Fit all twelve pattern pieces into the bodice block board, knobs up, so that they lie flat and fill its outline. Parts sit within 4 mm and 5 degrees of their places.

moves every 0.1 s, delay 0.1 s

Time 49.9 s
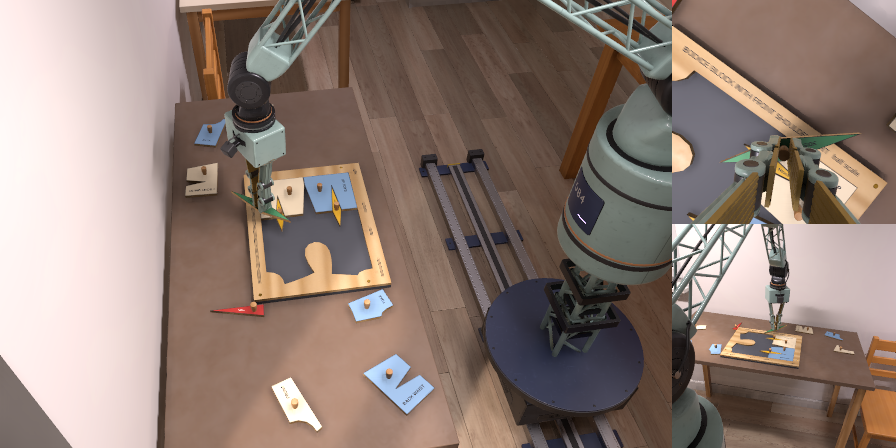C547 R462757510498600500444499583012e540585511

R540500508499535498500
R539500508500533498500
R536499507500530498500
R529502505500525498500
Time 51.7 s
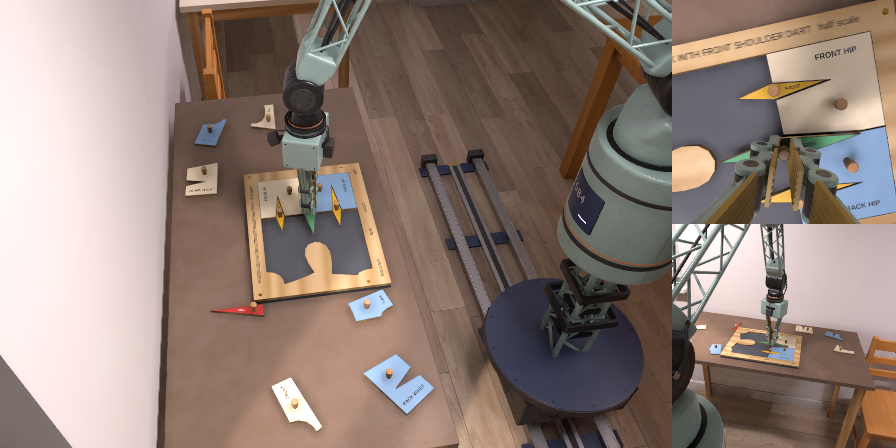C547 R488766515500600500518500598012e545578515

R500504501
R500504502
R500504502
R500502502
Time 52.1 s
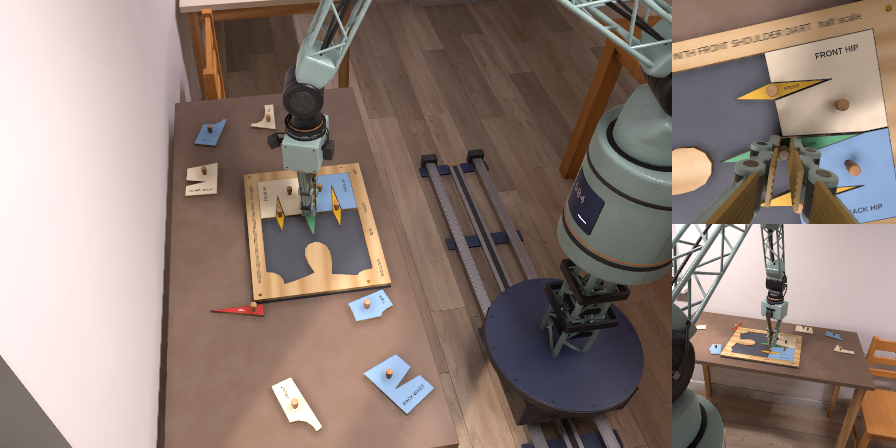C547 R487768515500600500518500598012e544579515

R500501501
hold
hold
R500500500501500500510
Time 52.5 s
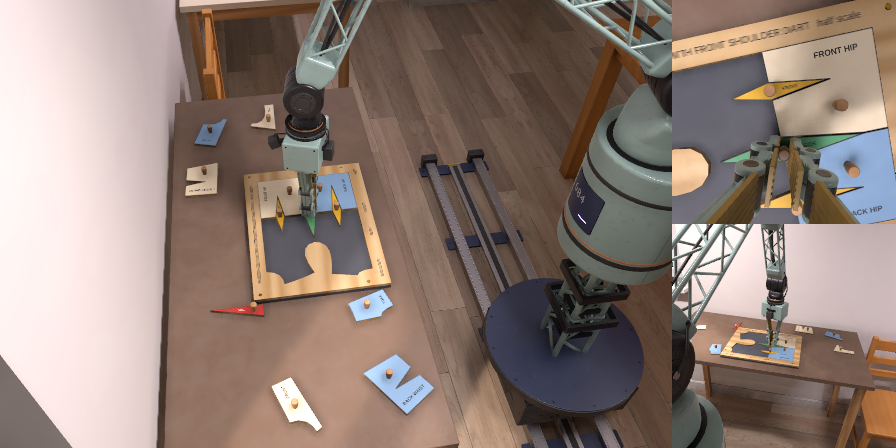C547 R488769516500600499518501598012e543580516

R500500500500500500509
R500500500500500500500
hold
R500499499
